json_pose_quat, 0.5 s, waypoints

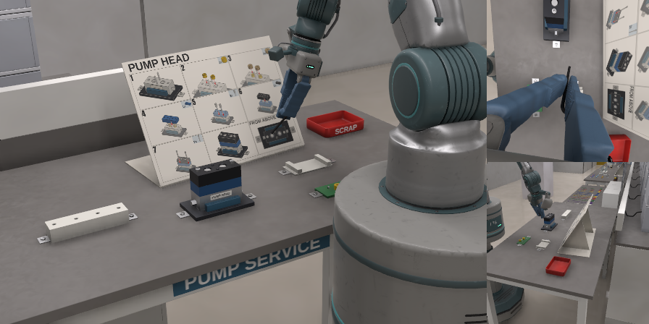R 528 71 164, 1 30 -95, 100 -4 0, 4. Base. Camera -852 577 675, 88 -26 -39, -29 -95 -3
{"arm": {"position": [0.528, 0.071, 0.164], "rotation": [0.106, -0.714, -0.683, -0.108], "gripper": 0.004}, "base": [0.000, 0.000, 0.000]}

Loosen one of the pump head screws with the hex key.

{"arm": {"position": [0.475, 0.173, 0.179], "rotation": [-0.046, -0.783, -0.615, 0.084], "gripper": 0.000}}
